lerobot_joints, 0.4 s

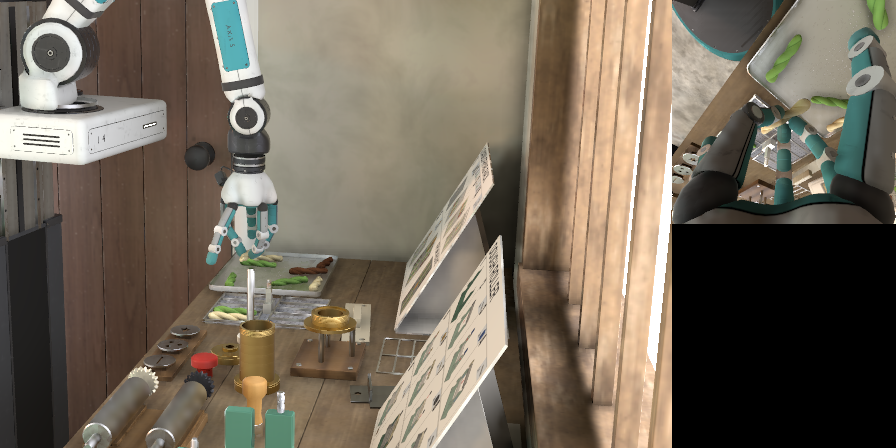R joints -15 31 137 1 12 14, 388 91 903, 0 0 -100, 100 1 0, 11, tips 0 -13 147, 98 -31 141, 8 11 147, -8 11 146, -98 -32 140. Torso joints 794. Base. Camera 1112 -1691 1423, -29 93 -24, 95 30 2
{"j1.pos": -15.3, "j2.pos": 31.4, "j3.pos": 136.6, "j4.pos": 0.9, "j5.pos": 12.0, "j6.pos": 13.8, "grip.pos": 7, "thumb_x.pos": 0.0, "thumb_y.pos": -12.6, "thumb_z.pos": 147.2, "index_x.pos": 97.6, "index_y.pos": -31.4, "index_z.pos": 140.5, "middle_x.pos": 8.4, "middle_y.pos": 11.2, "middle_z.pos": 146.9, "ring_x.pos": -7.9, "ring_y.pos": 11.2, "ring_z.pos": 146.2, "little_x.pos": -98.2, "little_y.pos": -31.9, "little_z.pos": 140.1, "t1.pos": 794.0, "forward.pos": 0.0, "left.pos": 0.0, "turn_left.pos": 0.0}

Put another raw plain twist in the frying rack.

{"j1.pos": -10.1, "j2.pos": 31.3, "j3.pos": 136.6, "j4.pos": 0.3, "j5.pos": 11.8, "j6.pos": -20.0, "grip.pos": 0, "thumb_x.pos": 0.0, "thumb_y.pos": -7.9, "thumb_z.pos": 144.4, "index_x.pos": 97.7, "index_y.pos": -31.4, "index_z.pos": 140.4, "middle_x.pos": 6.9, "middle_y.pos": 6.8, "middle_z.pos": 144.8, "ring_x.pos": -6.9, "ring_y.pos": 7.3, "ring_z.pos": 144.3, "little_x.pos": -97.8, "little_y.pos": -31.8, "little_z.pos": 140.3, "t1.pos": 794.0, "forward.pos": 0.0, "left.pos": 0.0, "turn_left.pos": 0.0}
